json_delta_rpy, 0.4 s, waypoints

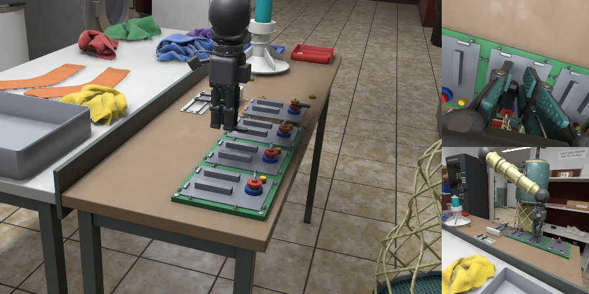R 733 -119 97, -1 0 -100, -59 -81 1, 18. Camera 1073 864 515, -29 -86 -42, -95 30 5

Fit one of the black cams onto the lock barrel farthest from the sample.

{"arm": {"position": {"x": 0.9, "y": 139.5, "z": -2.0}, "rotation": {"roll": -0.2, "pitch": 0.1, "yaw": 0.8}, "grip": 0.00}}
